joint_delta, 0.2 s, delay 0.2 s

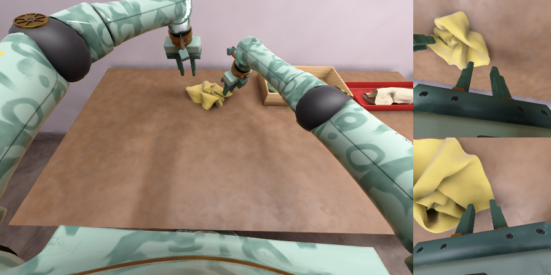R joints 84 0 -65 31 88 -82 -171, 709 -60 33, 25 21 -95, 66 -75 1, 29. L joints 104 9 -97 47 121 -95 66, 682 106 136, 16 -3 -99, 1 100 -3, 33. Torso joints 258. Base. Camera 170 4 479, 54 3 -84, 6 -100 0

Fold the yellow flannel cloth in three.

R519415500325484551463500 L499498500496500500498500 B500500500
